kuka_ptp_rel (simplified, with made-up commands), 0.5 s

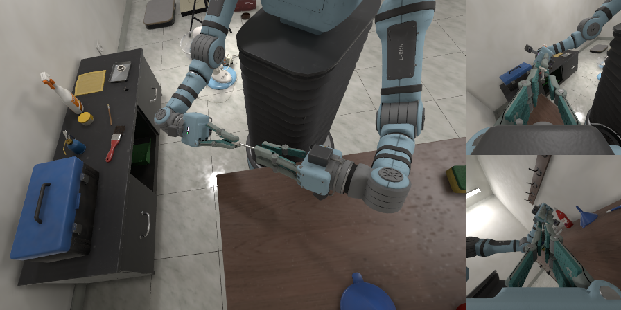R joints 46 -7 34 97 -94 126, 469 72 166, -14 97 22, 69 25 -68, 4. L joints 32 30 82 105 -92 -78, 455 166 188, 14 -97 -22, -97 -8 -23, 18. Torso joints 312. Camera 663 315 661, -29 -38 -88, -62 77 -13

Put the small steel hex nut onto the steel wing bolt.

R: GRIP(0.1)
L: PTP_REL {A1 0.38, A2 -0.20, A3 -0.21, A4 -0.08, A5 -0.35, A6 57.91}
